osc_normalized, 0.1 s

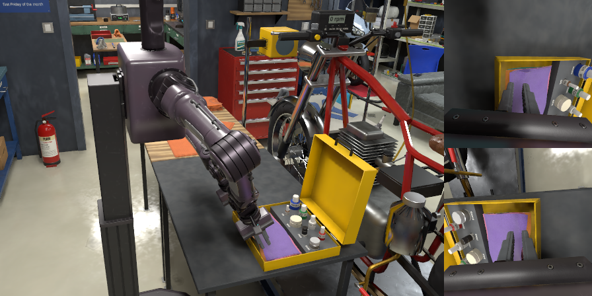R 341 -298 70, 43 0 -90, -90 1 -43, 13. L 343 -96 70, 44 0 -90, 90 -1 44, 15. Base. Camera -144 -1236 897, 30 86 -42, 95 -32 2

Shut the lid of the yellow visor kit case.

[0.014, 0.006, 0.028, 0.002, 0.063, 0.000, 0.63, 0.014, 0.007, 0.028, 0.001, 0.062, 0.000, 0.61, 0.000, 0.000, 0.000]
